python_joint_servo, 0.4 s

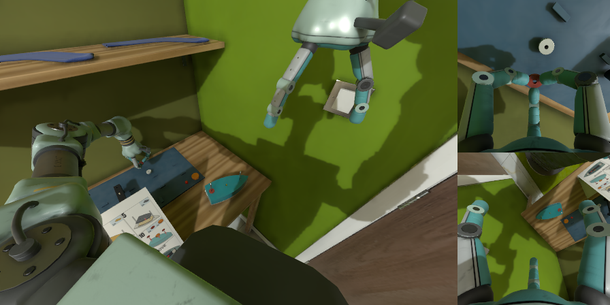R joints 160 -2 -133 83 -43 98 108, 383 24 537, 0 0 -100, 0 100 0, 142, tips 0 -82 147, 71 41 147, -71 41 147. L joints 78 70 -114 47 133 -73 36, 395 695 50, 0 -1 -100, -73 -69 0, 19, tips 0 19 132, 15 -8 132, -15 -8 132. Torso joints 383. Base. Camera 99 39 666, 65 30 -70, 42 -91 0
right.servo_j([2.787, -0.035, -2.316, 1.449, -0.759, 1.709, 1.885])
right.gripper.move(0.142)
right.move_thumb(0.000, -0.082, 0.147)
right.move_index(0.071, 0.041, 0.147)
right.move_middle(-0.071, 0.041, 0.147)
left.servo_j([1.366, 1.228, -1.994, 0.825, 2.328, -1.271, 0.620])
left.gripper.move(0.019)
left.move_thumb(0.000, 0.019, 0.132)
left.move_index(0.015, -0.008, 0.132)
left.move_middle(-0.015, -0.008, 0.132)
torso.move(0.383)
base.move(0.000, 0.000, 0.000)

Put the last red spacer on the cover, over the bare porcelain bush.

right.servo_j([2.788, -0.034, -2.316, 1.451, -0.758, 1.708, 1.886])
left.servo_j([1.410, 1.253, -2.002, 0.946, 2.255, -1.264, 0.666])
left.gripper.move(0.005)
left.move_thumb(0.000, 0.016, 0.131)
left.move_index(0.011, -0.006, 0.129)
left.move_middle(-0.010, -0.006, 0.129)
